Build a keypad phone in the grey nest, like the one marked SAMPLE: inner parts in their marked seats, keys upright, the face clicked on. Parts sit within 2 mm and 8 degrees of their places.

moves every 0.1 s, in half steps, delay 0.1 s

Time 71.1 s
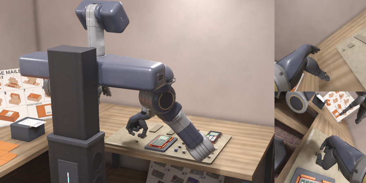C516 R497684691497600502415496553006t517532607i518562608m506543574r490540566l478539559e558666618 L457652735512597523456526414096t515512623i521394624m504394625r487393622l472396602e432677669

R500524497
R500522497
R499514498
R500508500
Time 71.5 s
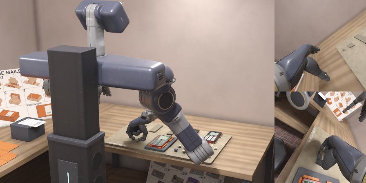C516 R497688691497600502415496553006t517532607i518562608m506543574r490540566l478539559e556667616 L457652735512597523456526414096t515512623i521394624m504394625r487393622l472396602e432677669

hold
hold
Rt500504500i501495500
Rt500505500
Ri501494500
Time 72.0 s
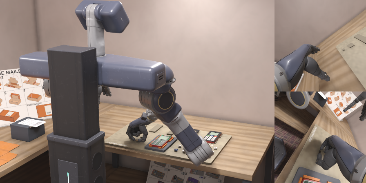C516 R497689691497600502415496553003t517533607i518560608m506543574r490540566l478539559e556668616 L457652735512597523456526414096t515512623i521394624m504394625r487393622l472396602e432677669

Rt500500499i500499500
Ri500497498m500500499r500500499l501500499
Rm500500498r500500498l501500498
Rt500502499m500500497r500500497
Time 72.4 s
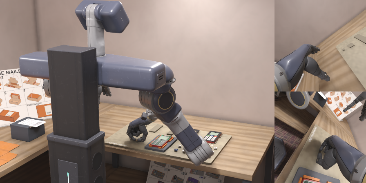C516 R497689691497600502415496553002t517533606i518558608m506543573r490540565l479539559e556667616 L457652735512597523456526414096t515512623i521394624m504394625r487393622l472396602e432677669

Rm500500497l500501498
Rr500501498
hold
hold
R499490498
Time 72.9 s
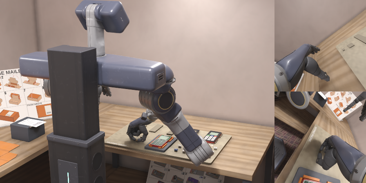C516 R497689691497600502415496553002t517534606i518558608m506543570r490541562l479540556e556667616 L457652735512597523456526414096t515512623i521394624m504394625r487393622l472396602e432677669

R500480497
R513464500
R531456505
R563468508
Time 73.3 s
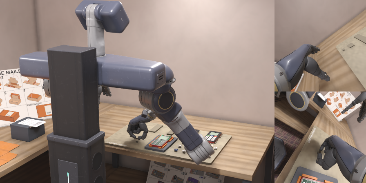C516 R499683692497600502415496553002t517534606i518558608m506543570r490541562l479540556e559665618 L457652735512597523456526414096t515512623i521394624m504394625r487393622l472396602e432677669

R594486515e533478488
R608494517500502500500
R608498517
R584502512
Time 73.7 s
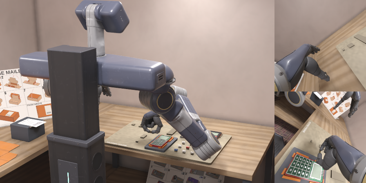C516 R520680695496600502416496554002t517534606i518558608m506543570r490541562l479540556e565661615 L457652735512597523456526414096t515512623i521394624m504394625r487393622l472396602e432677669

R559504509
R531506505
R514506502
R504504499
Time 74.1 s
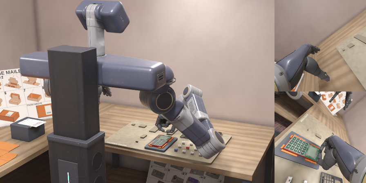C516 R531681697496600502416496554002t517534606i518558608m506543570r490541562l479540556e566660614 L457652735512597523456526414096t515512623i521394624m504394625r487393622l472396602e432677669

hold
hold
hold
hold
R497508500
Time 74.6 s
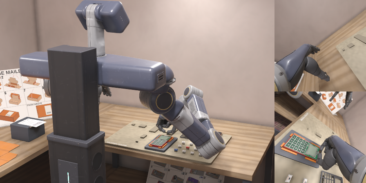C516 R531682697497600502416496554002t517534606i518558608m506543570r490541562l479540556e566660614 L457652735512597523456526414096t515512623i521394624m504394625r487393622l472396602e432677669

R497516500500498500500
R499516498
R499510498
R499506498
